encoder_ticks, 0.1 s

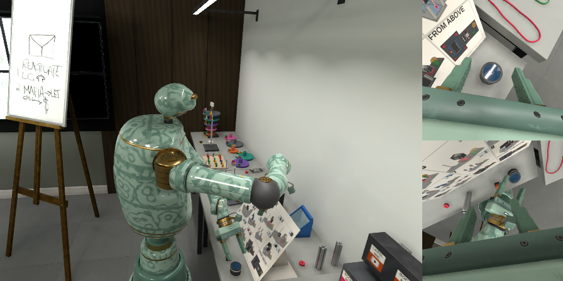R joints 96 38 -97 101 137 -105 -70, 422 -155 278, -25 6 -97, -26 -97 0, 57. L joints 42 2 -88 90 33 -56 -133, 323 -201 89, 27 -65 -71, -90 -43 5, 69. Torso joints 381. Base. Camera 29 -1045 919, 18 92 -35, 98 -17 4
3140,2476,945,3192,3608,849,1251,57,2521,2067,1044,3075,2420,1406,530,69,381,0,0,2048

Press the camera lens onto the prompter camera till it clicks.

3140,2476,945,3191,3608,850,1251,57,2524,2038,1018,3015,2396,1452,497,69,381,0,0,2048
